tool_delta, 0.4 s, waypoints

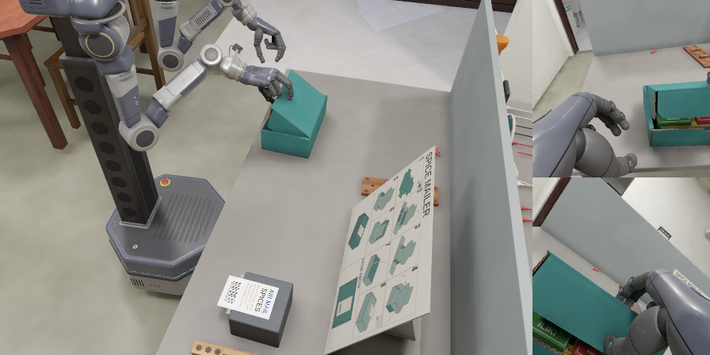R 35 808 1125, 52 84 -15, 81 -54 -23, 44, tips 15 18 125, 24 77 126, 6 76 125, -10 40 66, -22 39 59. L 2 794 1329, 7 87 -49, -100 8 -1, 32, tips 15 -24 124, 24 -70 125, 6 -70 126, -9 -40 66, -21 -39 60. Base. Camera 942, -1 72 70, 100 1 0

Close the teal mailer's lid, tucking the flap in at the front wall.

R500485514476501499501t500498500i500500500m500500500r500500500l500500499 L490512497490479526499t500501500i500500500m500500500r500500499l500500500 B500500500
